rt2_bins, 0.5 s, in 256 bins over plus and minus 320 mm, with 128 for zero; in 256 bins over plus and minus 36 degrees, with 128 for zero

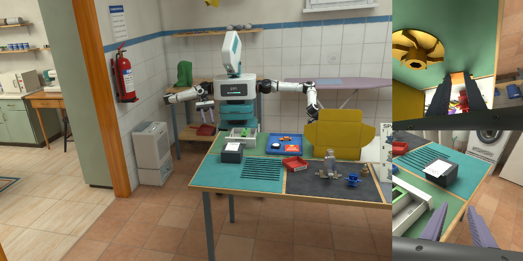R 496 -144 158, 77 28 -57, 34 -94 0, 42. L 428 715 17, 20 68 -70, -96 28 0, 27. Base. Camera 2432 240 907, -90 -22 -38, -20 97 -9

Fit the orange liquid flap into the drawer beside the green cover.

0 128 128 128 128 128 128 170 128 123 145 123 125 137 254 128 128 128
